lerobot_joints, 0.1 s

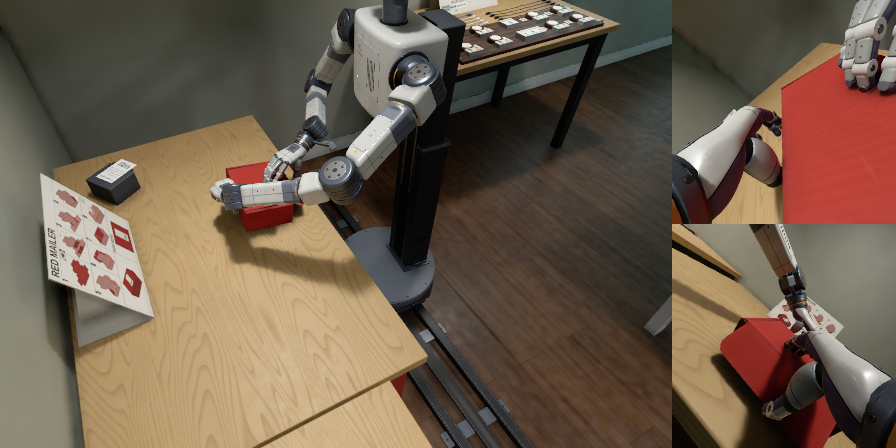R joints 13 35 -65 121 -30 -46 62, 427 -2 65, 47 25 -85, 74 41 53, 96, tips 16 -6 123, 21 106 124, 4 107 125, -12 107 122, -27 103 103. L joints 64 23 -87 59 130 -43 -78, 614 11 55, 4 -30 -95, -12 94 -30, 62, tips 15 -8 125, 24 -85 126, 6 -86 125, -10 -40 66, -21 -39 60. Torso joints 752. Base. Camera 699 1155 1041, -26 -66 -71, -92 38 -1
{"right_j1.pos": 13.0, "right_j2.pos": 34.8, "right_j3.pos": -64.8, "right_j4.pos": 121.0, "right_j5.pos": -29.9, "right_j6.pos": -46.2, "right_j7.pos": 62.3, "right_grip.pos": 100, "right_thumb_x.pos": 15.7, "right_thumb_y.pos": -6.5, "right_thumb_z.pos": 123.2, "right_index_x.pos": 21.4, "right_index_y.pos": 106.0, "right_index_z.pos": 124.1, "right_middle_x.pos": 4.0, "right_middle_y.pos": 106.8, "right_middle_z.pos": 125.4, "right_ring_x.pos": -12.1, "right_ring_y.pos": 106.6, "right_ring_z.pos": 121.7, "right_little_x.pos": -27.5, "right_little_y.pos": 103.3, "right_little_z.pos": 102.8, "left_j1.pos": 64.0, "left_j2.pos": 23.4, "left_j3.pos": -86.7, "left_j4.pos": 59.4, "left_j5.pos": 129.8, "left_j6.pos": -42.7, "left_j7.pos": -78.3, "left_grip.pos": 65, "left_thumb_x.pos": 14.7, "left_thumb_y.pos": -8.4, "left_thumb_z.pos": 124.6, "left_index_x.pos": 24.1, "left_index_y.pos": -85.1, "left_index_z.pos": 125.9, "left_middle_x.pos": 6.3, "left_middle_y.pos": -85.9, "left_middle_z.pos": 125.2, "left_ring_x.pos": -10.1, "left_ring_y.pos": -40.2, "left_ring_z.pos": 66.1, "left_little_x.pos": -21.0, "left_little_y.pos": -38.7, "left_little_z.pos": 59.6, "t1.pos": 752.4, "forward.pos": 0.0, "left.pos": 0.0, "turn_left.pos": 0.0}

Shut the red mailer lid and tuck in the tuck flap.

{"right_j1.pos": 13.8, "right_j2.pos": 34.6, "right_j3.pos": -65.1, "right_j4.pos": 120.5, "right_j5.pos": -28.2, "right_j6.pos": -46.7, "right_j7.pos": 61.7, "right_grip.pos": 100, "right_thumb_x.pos": 14.2, "right_thumb_y.pos": -7.5, "right_thumb_z.pos": 123.0, "right_index_x.pos": 21.4, "right_index_y.pos": 106.0, "right_index_z.pos": 124.5, "right_middle_x.pos": 4.7, "right_middle_y.pos": 101.3, "right_middle_z.pos": 126.0, "right_ring_x.pos": -12.1, "right_ring_y.pos": 106.8, "right_ring_z.pos": 121.7, "right_little_x.pos": -27.6, "right_little_y.pos": 104.9, "right_little_z.pos": 102.5, "left_j1.pos": 64.0, "left_j2.pos": 23.3, "left_j3.pos": -86.7, "left_j4.pos": 59.2, "left_j5.pos": 129.8, "left_j6.pos": -42.8, "left_j7.pos": -78.4, "left_grip.pos": 64, "left_thumb_x.pos": 14.8, "left_thumb_y.pos": -8.4, "left_thumb_z.pos": 124.7, "left_index_x.pos": 24.1, "left_index_y.pos": -85.3, "left_index_z.pos": 125.9, "left_middle_x.pos": 6.2, "left_middle_y.pos": -86.0, "left_middle_z.pos": 126.0, "left_ring_x.pos": -10.2, "left_ring_y.pos": -40.1, "left_ring_z.pos": 66.1, "left_little_x.pos": -21.0, "left_little_y.pos": -39.3, "left_little_z.pos": 59.2, "t1.pos": 752.2, "forward.pos": 0.0, "left.pos": 0.2, "turn_left.pos": 0.0}
